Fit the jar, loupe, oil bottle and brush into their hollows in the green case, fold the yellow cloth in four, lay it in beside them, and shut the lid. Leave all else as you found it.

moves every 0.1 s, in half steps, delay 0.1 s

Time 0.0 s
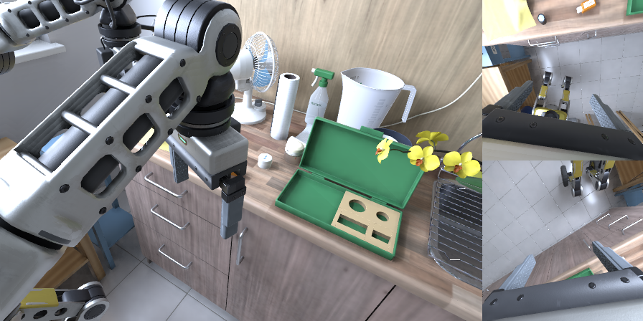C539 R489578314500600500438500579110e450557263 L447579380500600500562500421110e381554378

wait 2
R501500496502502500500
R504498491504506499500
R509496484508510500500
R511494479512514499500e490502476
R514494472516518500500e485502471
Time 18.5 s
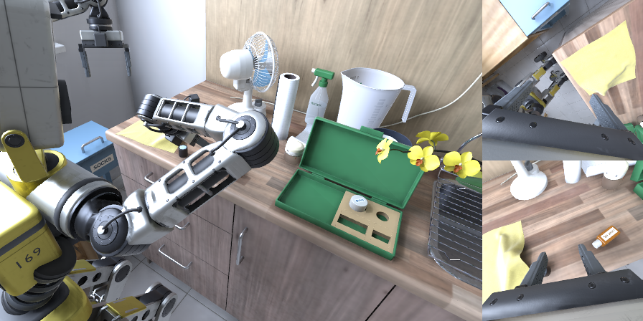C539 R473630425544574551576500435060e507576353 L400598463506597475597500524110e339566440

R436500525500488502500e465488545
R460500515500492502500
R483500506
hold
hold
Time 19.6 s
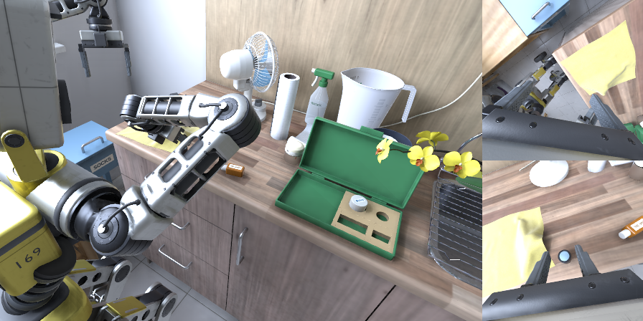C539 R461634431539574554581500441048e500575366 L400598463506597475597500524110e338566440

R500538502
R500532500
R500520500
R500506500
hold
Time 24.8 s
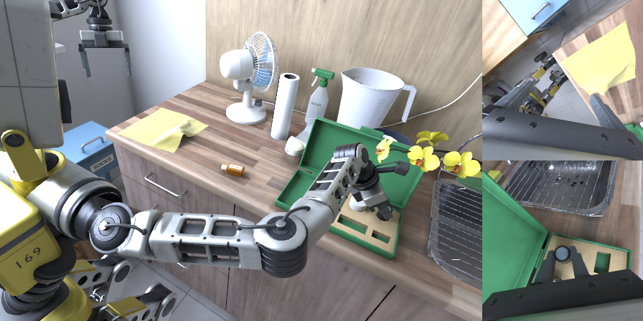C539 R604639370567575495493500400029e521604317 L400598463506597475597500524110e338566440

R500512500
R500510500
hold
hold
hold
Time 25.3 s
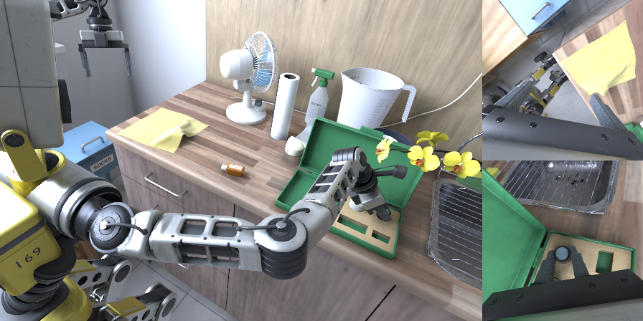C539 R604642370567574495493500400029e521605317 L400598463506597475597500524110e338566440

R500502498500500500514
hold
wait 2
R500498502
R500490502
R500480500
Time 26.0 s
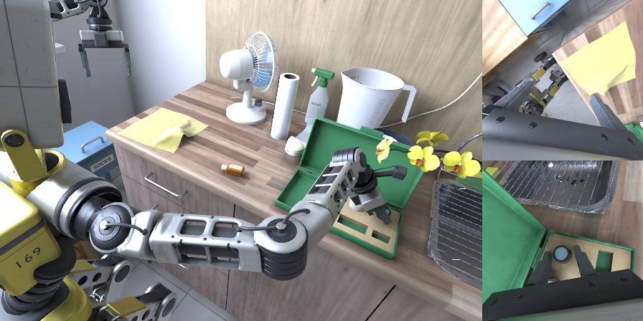C539 R604642370567574495493500400043e521605317 L400598463506597475597500524110e338566440

R500474500
R500476500500500500503
R492472502
R479464505500502502503
R450468516
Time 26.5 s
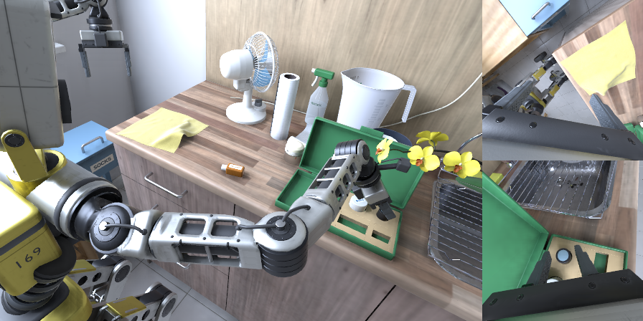C539 R603636370567574495493500400046e521603317 L400598463506597475597500524110e338566440

R421480531501504504500
R400494540502506508500e495484495
R392500546502508508504e497484507
R388502547500508508500e500486516
R386502547500506510500e499482523
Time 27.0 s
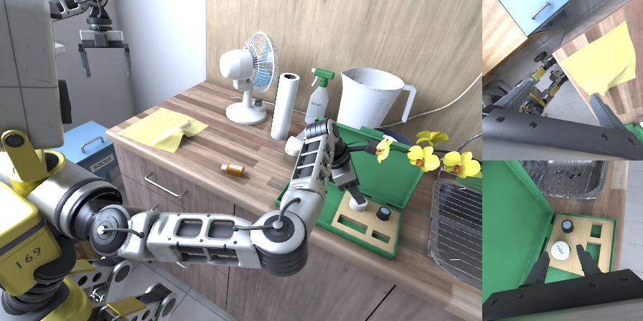C539 R585631377564577494490501401052e520601316 L400598463506597475597500524110e339566440

R386502547502506510500e499476529
R386502547502508510504e498474537
R386504547500508510500e496470546
R386504547500508508500
R386502547500506508500
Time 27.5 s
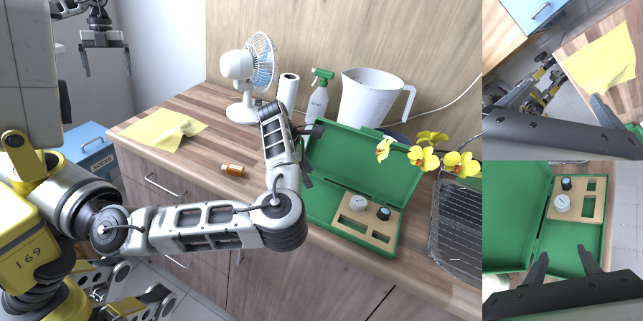C539 R554631390557581491483501401056e520594324 L400598463506597475597500524110e339566440

R386502547502506510504
R384504550502508510500e477454567
R384504548500508510500e469448571
R391502544500506510500e462448566
R401502542502506508500e461458562
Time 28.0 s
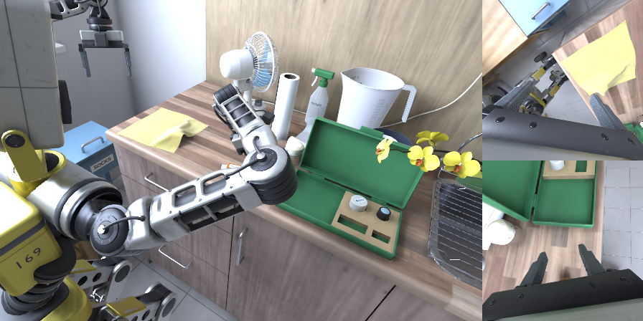C539 R520631404550586488476500403060e515584342 L400598463506597475597500524110e339566440

R421500533501506506500e469472550
R444502523501504506503
R468502514
hold
hold
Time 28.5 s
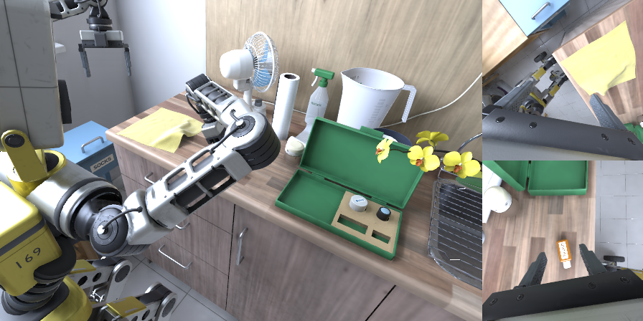C539 R502632411546588487472500404063e508577353 L400598463506597475597500524110e339566440

hold
hold
hold
R506518501500500500489
R510534500500500500485
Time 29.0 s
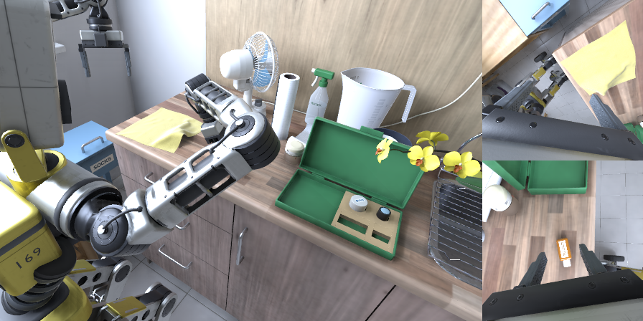C539 R501632411545588487472500404063e508577354 L400598463506597475597500524110e339566440

R510540498
R506538499
R502534500
R500530500
R500518500
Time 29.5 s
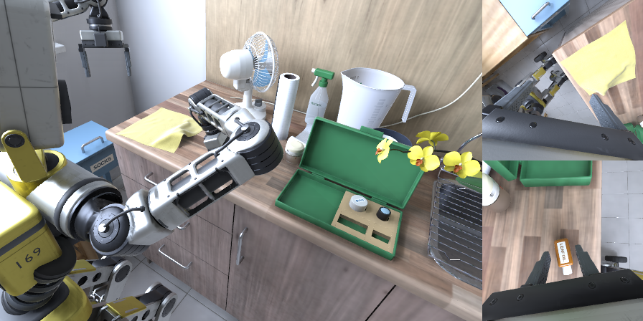C539 R503641411545588487472500404048e510581354 L400598463506597475597500524110e339566440

hold
hold
R500500500499502502460
R500500500499502502460
R500500500500500500469
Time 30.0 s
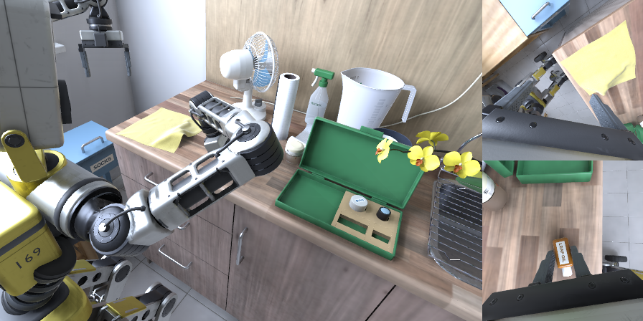C539 R503643411544589486472499404029e510582355 L400598463506597475597500524110e339566440

hold
hold
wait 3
R500478500
R504452499
R516428490
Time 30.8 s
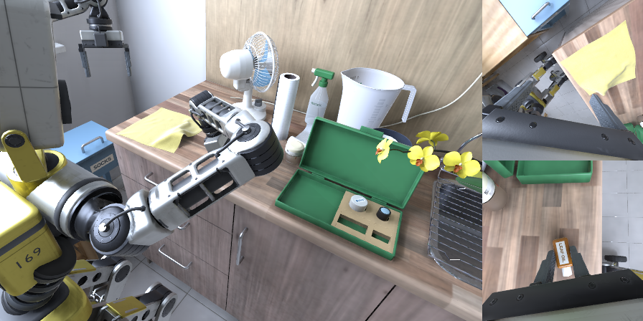C539 R503642411545588487472500404029e510582355 L400598463506597475597500524110e339566440

R535422475500504500500
R564446456500508500500e511492440
R587478441500508498500
R598496434500510498500
R599504432500510500500
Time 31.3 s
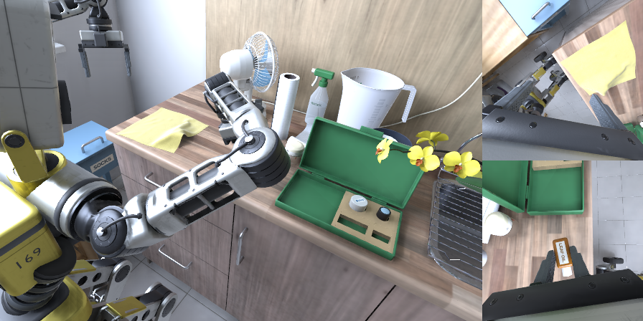C539 R514627404544589485468500405029e513580341 L400598463506596475597500524110e339567440

R600508434500510500500
R600508434500510498500e514532437
R600506434500510498500
R598506434500510498500
R600506434500510498500
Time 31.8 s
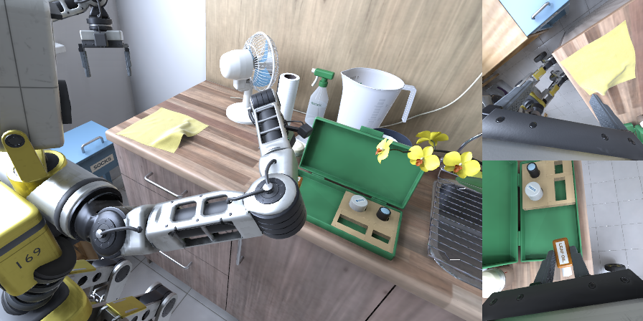C539 R541629386542589481460500408029e518590323 L400598463506597475597500524110e339566440

R600506434500510498500
R600506434500510498500
R598508436500510498500e500514482
R586512445500508498500
R571514459500506498500
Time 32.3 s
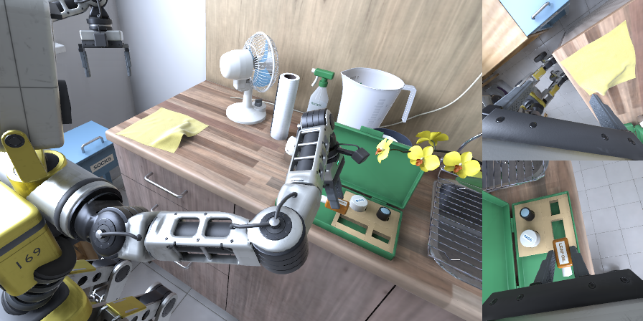C539 R570631366540589477451500413029e519597314 L400598463506597475597500524110e339567440

R547524483
R527530502e507514511
R510520508
hold
hold
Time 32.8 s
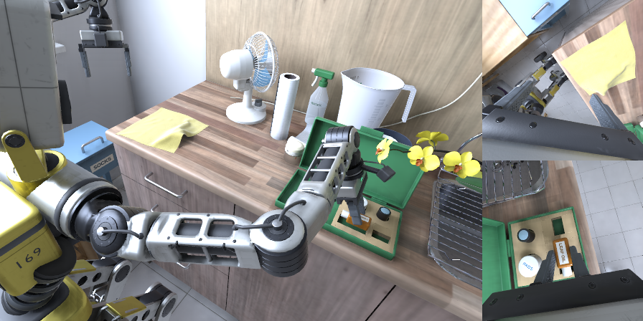C539 R581637361540588475448500414029e520600315 L400598463506597475597500524110e339567440

hold
hold
R502504501
R502506501500502500500
R500510502
R500510500
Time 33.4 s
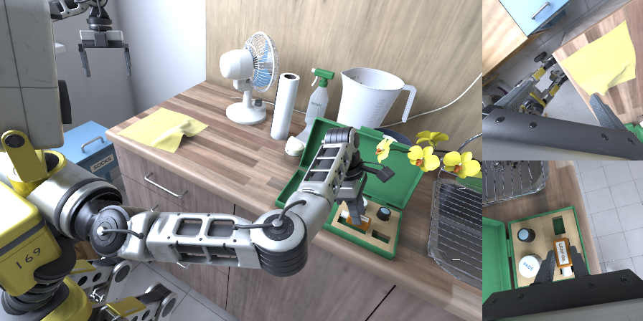C539 R582638361540588476448500415029e520600315 L400598463506597475597500524110e339567440

R500512500
R500512500
R500512500
R500510500
R500510498
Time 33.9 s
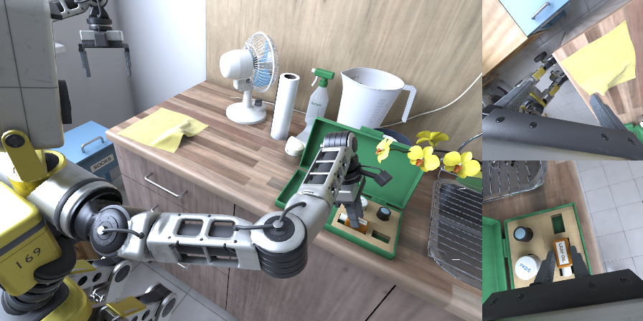C539 R582641362540588475448500415029e520601315 L400598463506597475597500524110e339567440

R500510498
R500506500
hold
hold
R500500500
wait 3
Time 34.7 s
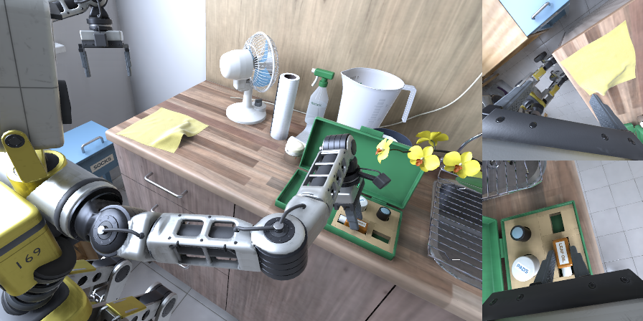C539 R581642361540588475448500415029e520602315 L400598463506597475597500524110e339567440

R500500500500500500514
hold
hold
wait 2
R500490500
R500480500
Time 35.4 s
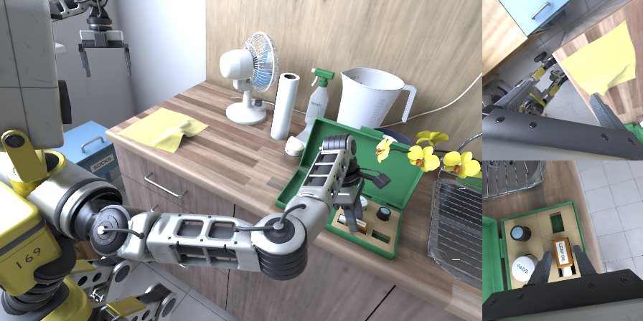C539 R581642361540588475448500415043e520602315 L400598463506597475597500524110e339567440

R500476500
R498476500500500500503
R488468509
R472460521500500500506
R442470542503500503500
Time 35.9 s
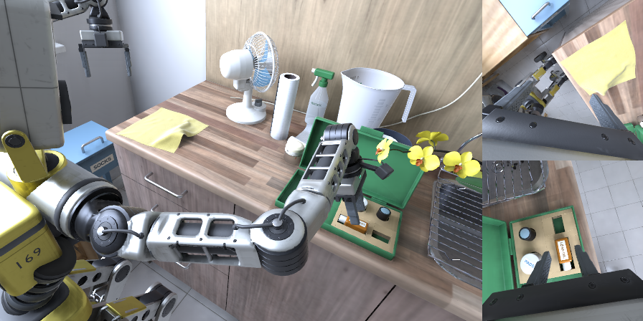C539 R580635363540588476447500415052e520600316 L400598463506597475597500524110e339567440

R416488561504500507506
R402498572504500507500e498478527
R395502578504500507506e498474535
R393504578504500509500e498476544
R393504578504500509506e495476550
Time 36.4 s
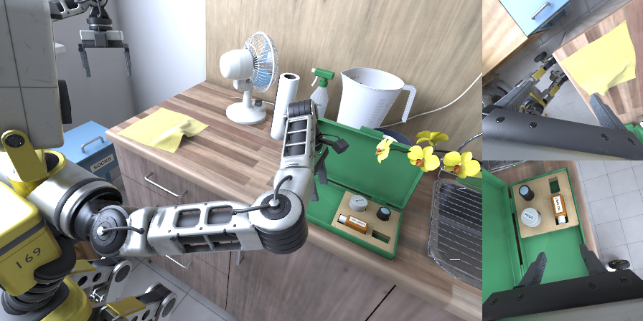C539 R558632378536591478448501415064e520595322 L400598463506597475597500524110e339566440

R393504580504500509500e493474557
R393504580506500509506e490474562
R393504578506500509500e487476567
R393504578504500509506e482476572
R391504581504500509500
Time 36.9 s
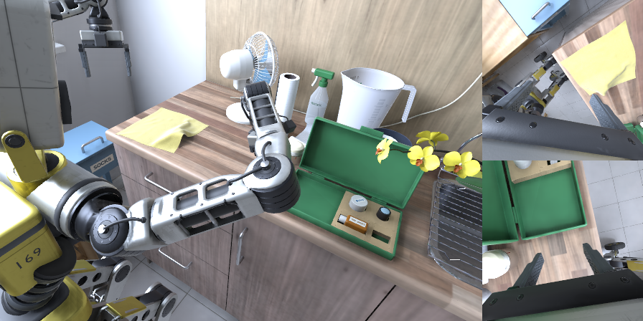C539 R527632401529594483448500415082e517588337 L400598463506597475597500524110e339567440

R393504580506500509506
R393502580506500509500
R393502578504500509505
R393502578506500509500
R395504578506500509506
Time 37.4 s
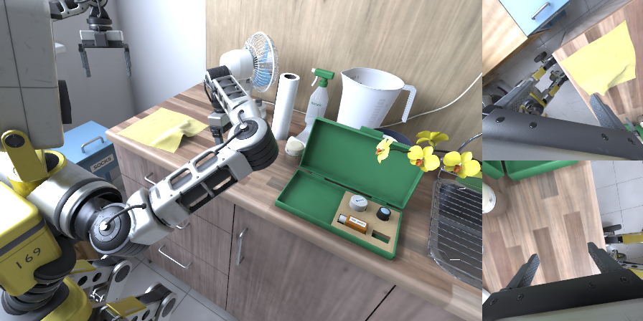C539 R498633423522597486448500415093e509583359 L400598463506597475597500524110e339566440

R395504578506500509500e441494580
R395502580506498509506
R395502578506498507500
R400506575504500507503
R419520560504500507500
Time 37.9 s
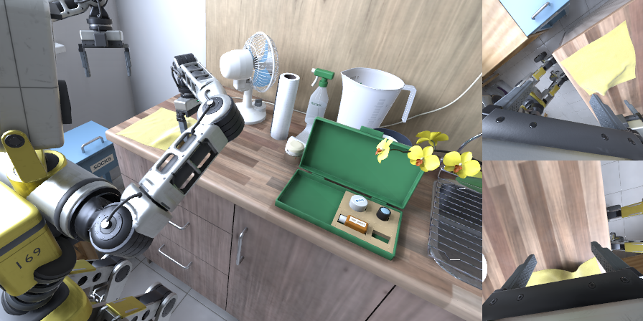C539 R472634442515598490448500414105e492583381 L400598463506597475597500524110e339567440

R444536542503500505500
R472550523
R492556508
R500548500
R502530500
